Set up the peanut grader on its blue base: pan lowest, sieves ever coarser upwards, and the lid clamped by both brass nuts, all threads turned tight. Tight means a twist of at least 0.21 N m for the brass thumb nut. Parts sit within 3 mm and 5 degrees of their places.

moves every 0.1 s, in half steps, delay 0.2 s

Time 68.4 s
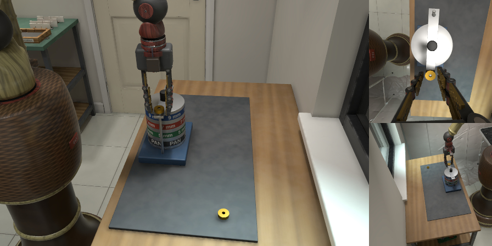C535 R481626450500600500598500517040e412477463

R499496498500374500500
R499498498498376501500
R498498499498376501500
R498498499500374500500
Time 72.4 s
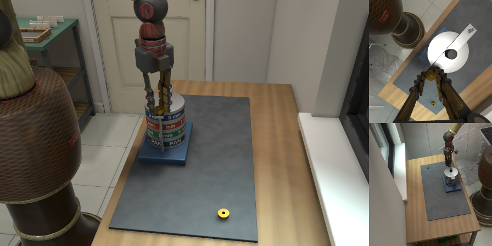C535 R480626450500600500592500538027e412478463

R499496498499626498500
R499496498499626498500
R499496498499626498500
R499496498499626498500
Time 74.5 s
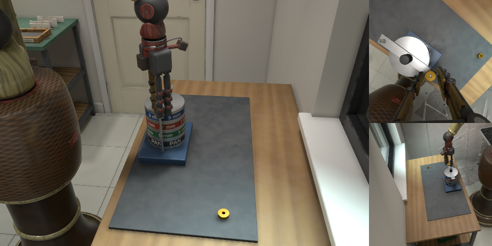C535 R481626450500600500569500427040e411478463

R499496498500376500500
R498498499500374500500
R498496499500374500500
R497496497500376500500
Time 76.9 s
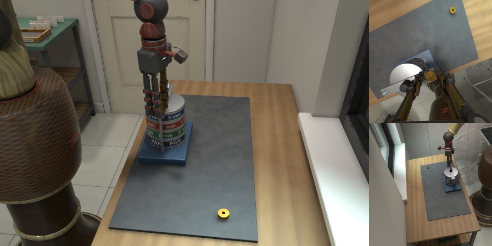C535 R481626450501600500456500410033e411479463

R499498498500550500500
R499498498500596500500
R499498498499622498500
R499498498499626498500
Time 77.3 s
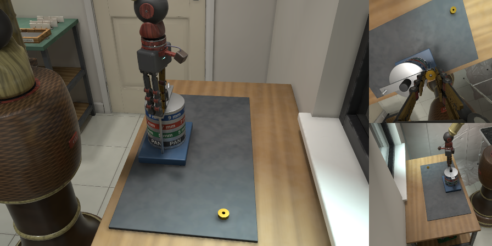C535 R481626450500600500438500421027e411479463

R499498498500626500500
R499498498502626499500
R499498498501626498500
R499498498499626498500
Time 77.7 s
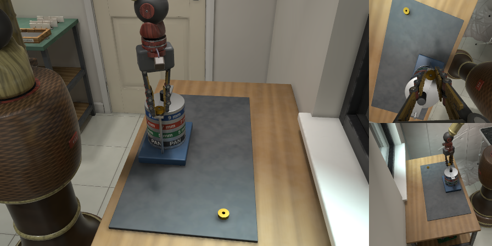C535 R481626450500600500400500498027e411479463

R498498499499626498500
R498498499499626498500
R498498499499626498500
R498498499499626498500
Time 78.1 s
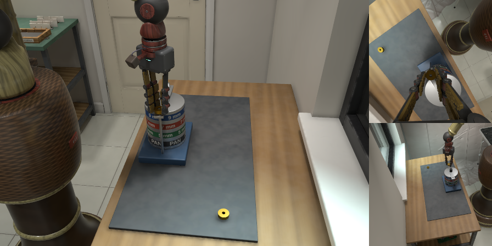C535 R481626450500600500436500577027e411479463

R498498499499626498500
R498498501499626498500
R498498501500626500500
R498498501500626500500
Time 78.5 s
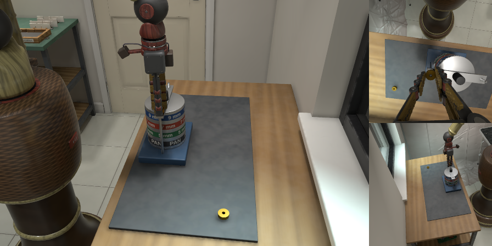C535 R481626450500600500519500598027e411479463

R498498501500626500500
R498498501499626498500
R500498500499626498500
R500498500499626498500
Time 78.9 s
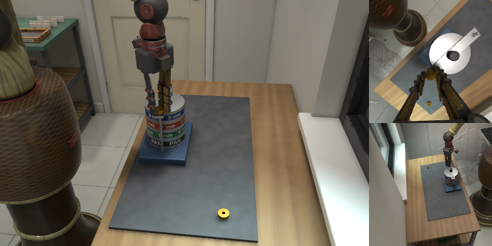C535 R480626450500600500588500547027e411479463

R500498500501626498500
R500498500499626498500
R500498500499626498500
R500498500499626498500
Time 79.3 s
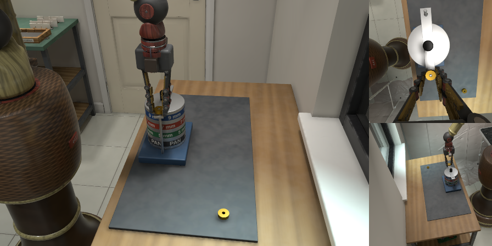C535 R480626450500600500592500461027e411479463

R500498500499626498500
R500498500499616498513
R500498500499572498500
R499498498499524498500
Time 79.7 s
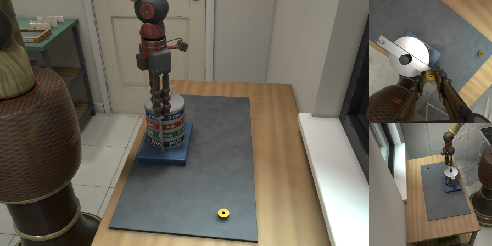C535 R480626450499600500528500404027e411479463

hold
R499498498499496498500
hold
hold
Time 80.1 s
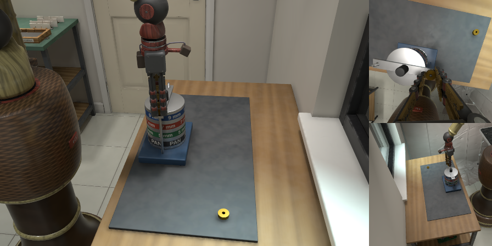C535 R481626450500600500508500400031e411479463

hold
hold
hold
R498496501500450500500
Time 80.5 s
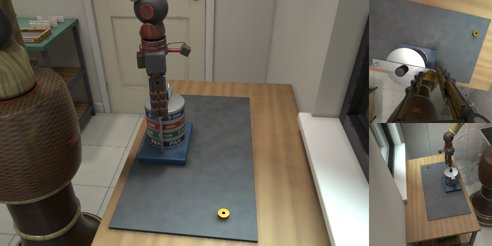C535 R481627450500600500509500400040e411479463

R498496499500402500500
R498496499500378500500
R498498499500376500500
R498498499500374500500
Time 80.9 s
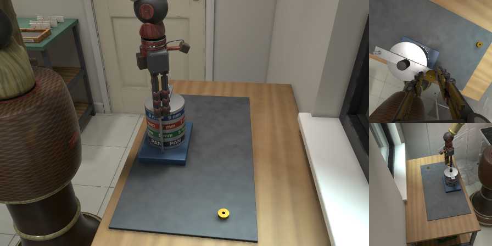C535 R481626450500600500550500414040e410479463

R498498499500374500500
R497496497500376500500
R498496499500376500500
R498496499500374500500
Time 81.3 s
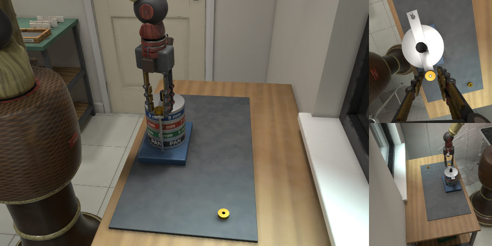C535 R481627450500600500599500484040e410479463

R498498499500374500500
R498498499500376500500
R498498499500376500500
R498498499498374501500
